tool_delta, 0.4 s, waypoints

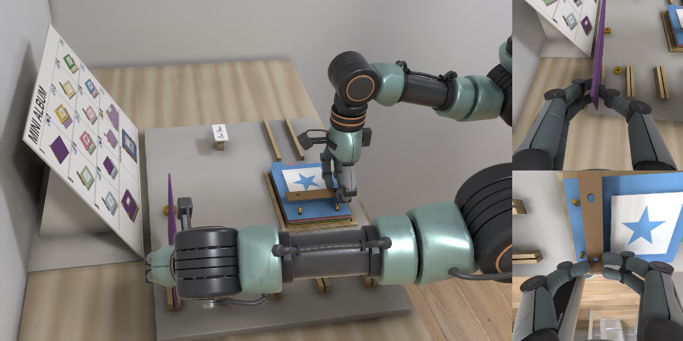R 172 693 892, 0 100 0, -19 0 98, 16, tips 0 -19 130, 12 14 131, -12 14 131. L -93 622 619, -24 70 67, 97 12 23, 0, tips 0 7 144, 12 -7 146, -12 -7 146. Base. Camera 1554, 2 59 81, 100 -3 0

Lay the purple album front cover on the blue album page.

R499478503500500500486t500508496i500494497m500494497 L499500500t500480489i500516492m500516492 B500500500
